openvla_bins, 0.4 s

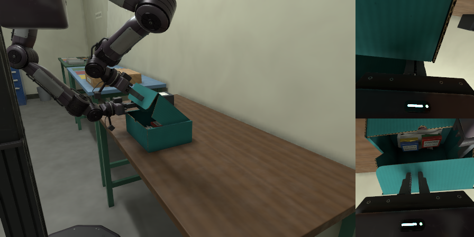R -157 -88 990, 67 48 56, -48 -29 83, 15. L -191 -70 1150, 84 -21 50, -53 -22 82, 3. Base. Camera 446, 0 -94 -33

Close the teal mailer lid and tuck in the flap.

128 128 128 128 128 128 34 128 128 128 128 128 129 48 128 128 128
